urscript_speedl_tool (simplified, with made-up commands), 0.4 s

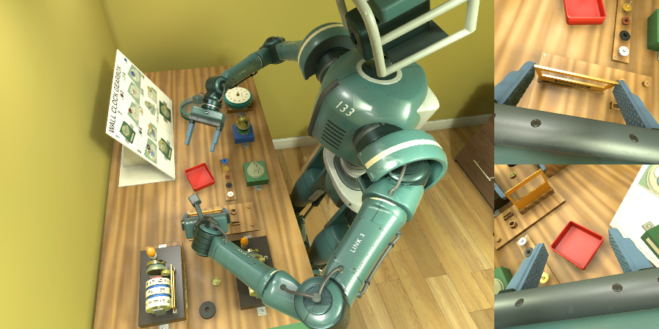R -140 795 702, -26 58 -78, -95 1 32, 80. L -105 837 460, -13 70 70, 98 0 18, 102. Base. Camera 912, 2 79 62, 100 -2 0

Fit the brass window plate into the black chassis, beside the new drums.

right: speedl(in_tool([0.000, 0.000, 0.000, 0.00, 0.00, 0.00]), a=5)
right: rq_move(70)
left: speedl(in_tool([0.038, -0.010, -0.161, 0.49, -0.02, -0.49]), a=5)
left: rq_move(33)
set_base([0.000, 0.000, 0.000])
